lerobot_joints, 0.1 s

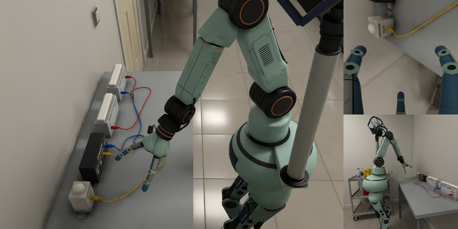R joints -22 15 136 154 16 62, 444 219 179, 54 37 -75, -84 31 -45, 142, tips 0 -82 147, 71 41 147, -71 41 147. Torso joints 322. Base. Camera 272 828 982, 6 -74 -67, -100 -5 -4
{"j1.pos": -22.1, "j2.pos": 14.7, "j3.pos": 136.0, "j4.pos": 153.6, "j5.pos": 16.3, "j6.pos": 62.0, "grip.pos": 100, "thumb_x.pos": 0.0, "thumb_y.pos": -82.2, "thumb_z.pos": 146.6, "index_x.pos": 71.0, "index_y.pos": 41.0, "index_z.pos": 146.7, "middle_x.pos": -71.0, "middle_y.pos": 41.1, "middle_z.pos": 146.6, "t1.pos": 321.9, "forward.pos": 0.0, "left.pos": 0.0, "turn_left.pos": 0.0}

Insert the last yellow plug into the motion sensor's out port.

{"done": true}
